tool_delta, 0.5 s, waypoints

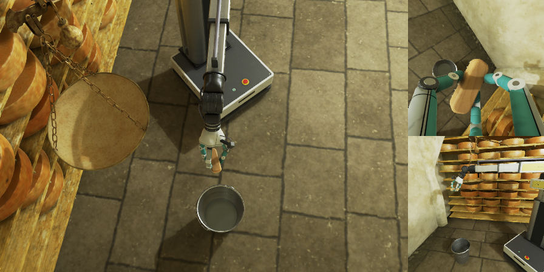R -39 1311 457, -4 82 -57, -95 -20 -22, 37, tips 0 -34 147, 21 14 145, -19 11 145. Camera 2384, -5 92 39, 100 5 0

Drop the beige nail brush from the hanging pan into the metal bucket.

R434475601500500500485t500520493i493482494m500492498
